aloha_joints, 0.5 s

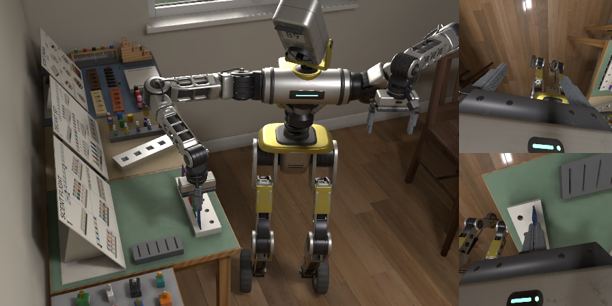R joints 109 73 -124 110 -90 74 16, 386 -356 904, 0 0 -100, 33 -94 0, 0. L joints -16 136 44 111 138 -90 45, 337 222 1190, 0 0 -100, 0 -100 0, 110. Torso joints 418. Base. Camera 1580 -228 2015, -80 -2 -60, -3 100 0
[-0.275, 2.381, 0.762, 1.932, 2.410, -1.569, 0.792, 1.00, 1.899, 1.273, -2.160, 1.926, -1.573, 1.285, 0.287, 0.00, 0.418, 0.000, 0.000, 0.000]

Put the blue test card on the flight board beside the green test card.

[-0.275, 2.380, 0.761, 1.932, 2.409, -1.568, 0.793, 1.00, 1.872, 1.269, -2.168, 1.919, -1.589, 1.254, 0.287, 0.22, 0.418, 0.000, 0.000, 0.000]
